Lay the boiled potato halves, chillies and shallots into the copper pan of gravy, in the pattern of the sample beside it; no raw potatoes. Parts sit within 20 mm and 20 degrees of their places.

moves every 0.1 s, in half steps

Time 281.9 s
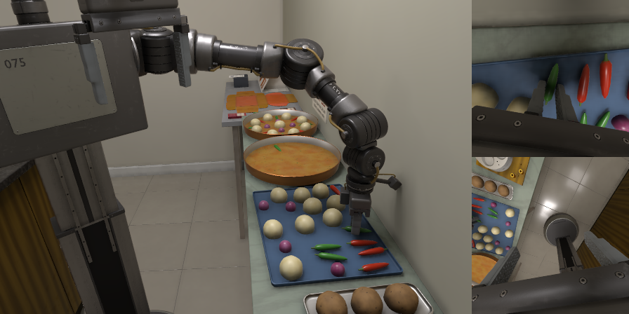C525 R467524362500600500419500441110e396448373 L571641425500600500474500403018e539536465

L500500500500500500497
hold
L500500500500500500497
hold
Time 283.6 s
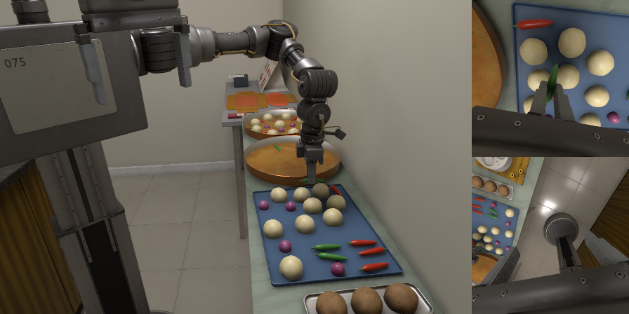C525 R467524362500600500419500441110e396448373 L549623464501600499493499400013e530525518

L426500624502474500509e420502619
L426500624502474500500e410506617
L426500624500474502500e399508612
L426500624500476502500e387502609
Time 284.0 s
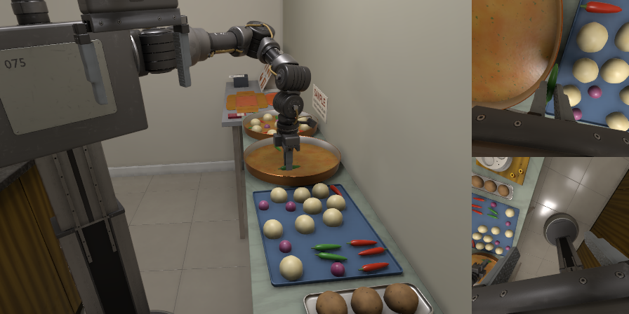C525 R467524362500600500419500441110e396448373 L535623487501600500511500401013e513526540

L428504624500478502500e381496599
L428512622500480500500e378496584
L431530616502482500500e387498569
L437546606502486500500e401506552
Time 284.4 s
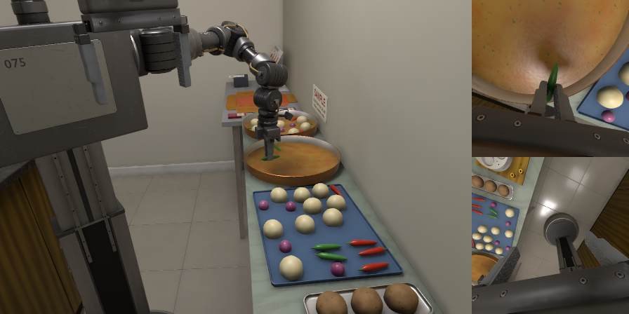C525 R467524362500600500419500441110e396448373 L520625513500600500526500403013e490525557

L453558581e428516533
L471560552e455528517
L484552525e482524507
L495540510e496524500
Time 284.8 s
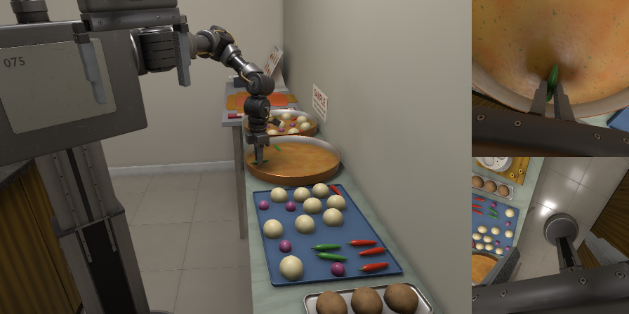C525 R467524362500600500419500441110e396448373 L513636525500600500529500404013e480530561

L498526502500500500500e504516496
L500516498500500500512
hold
hold
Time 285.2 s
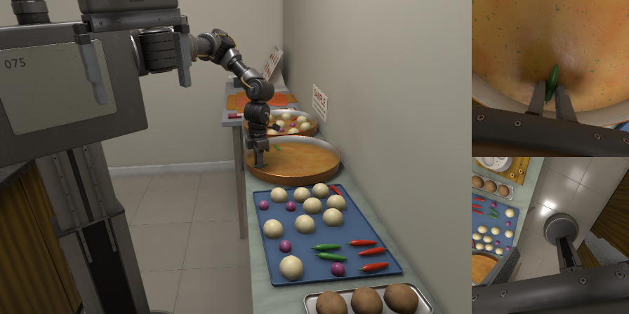C525 R467524362500600500419500441110e396448373 L513640525500600500529500404025e481532561

L500500500
hold
hold
L500484500
L498466496
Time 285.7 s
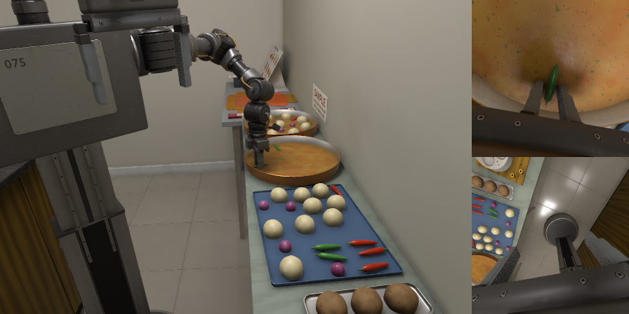C525 R467524362500600500419500441110e396448373 L513640525500600500529500404025e481531561

L498442476500502500500
L499430450500508502516
L500432408498524506500
L500448376497540510500e599490450
